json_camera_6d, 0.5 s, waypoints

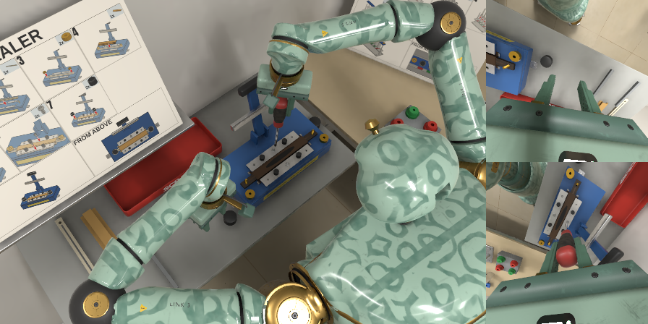R 86 -122 1031, -2 48 87, -99 -16 7, 29. L -68 127 1021, -1 49 87, -64 67 -38, 44. Base. Camera 1096, 1 -49 -87
{"right": {"position": [0.086, -0.122, 1.031], "rotation": [-0.170, 0.860, -0.480, -0.985, -0.156, 0.069], "gripper": 0.029}, "left": {"position": [-0.068, 0.127, 1.021], "rotation": [0.765, 0.567, -0.306, -0.644, 0.665, -0.378], "gripper": 0.044}, "base": [0.000, 0.000, 0.000]}

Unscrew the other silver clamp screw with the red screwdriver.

{"right": {"position": [0.092, -0.114, 1.029], "rotation": [-0.852, 0.451, -0.266, -0.524, -0.747, 0.410], "gripper": 0.000}, "left": {"position": [-0.068, 0.127, 1.021], "rotation": [0.765, 0.567, -0.306, -0.644, 0.665, -0.378], "gripper": 0.044}, "base": [0.000, 0.000, 0.000]}
